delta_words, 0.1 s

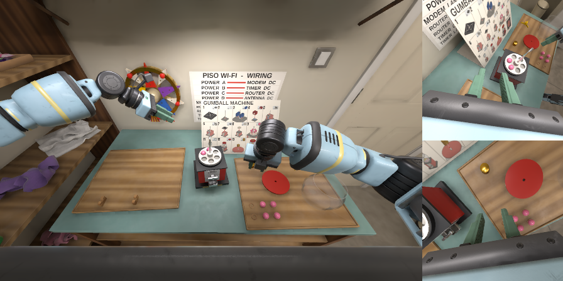R 178 459 324, 8 98 21, 95 -1 -32, 35. L -165 323 469, 67 70 24, 34 0 -94, 30. Base. Head 0 44. Camera 628, 0 70 72, 100 0 0

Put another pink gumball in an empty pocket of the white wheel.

R right 14 down 32 near 40 tipaway 3 cw 2 tipright 1 L right 0 B500500500
